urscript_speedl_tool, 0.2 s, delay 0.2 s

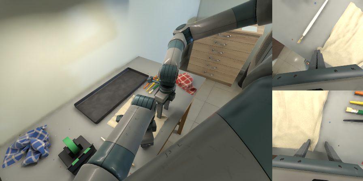R 120 585 458, -1 100 -1, 63 1 78, 64. L 8 579 272, 0 100 0, -13 0 99, 2. Base. Camera 1378, -3 67 74, 100 5 0

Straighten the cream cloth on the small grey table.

speedl(in_tool([-0.003, 0.054, 0.000, 0.00, 0.00, 0.00]), a=5) # right
rq_move(128) # right
speedl(in_tool([0.000, 0.000, 0.000, 0.00, 0.00, 0.00]), a=5) # left
rq_move(255) # left
set_base([0.000, 0.000, 0.00])
